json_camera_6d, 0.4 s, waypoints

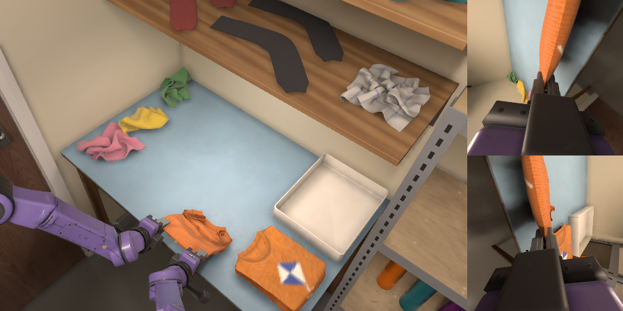R -96 294 1162, 33 -11 94, 44 -86 -26, 9. L -216 212 1224, 34 -14 93, -43 85 29, 10. Base. Camera 1189, 4 -64 -76
{"right": {"position": [-0.096, 0.294, 1.162], "rotation": [-0.834, -0.497, 0.239, 0.439, -0.861, -0.257], "gripper": 0.009}, "left": {"position": [-0.216, 0.212, 1.224], "rotation": [0.834, 0.501, -0.232, -0.433, 0.854, 0.287], "gripper": 0.010}, "base": [0.000, 0.000, 0.000]}

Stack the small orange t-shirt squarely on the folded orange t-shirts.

{"right": {"position": [-0.065, 0.171, 1.063], "rotation": [-0.790, -0.569, 0.229, 0.607, -0.778, 0.162], "gripper": 0.005}, "left": {"position": [-0.186, 0.091, 1.125], "rotation": [0.799, 0.556, -0.229, -0.583, 0.810, -0.067], "gripper": 0.005}, "base": [0.000, 0.000, 0.000]}
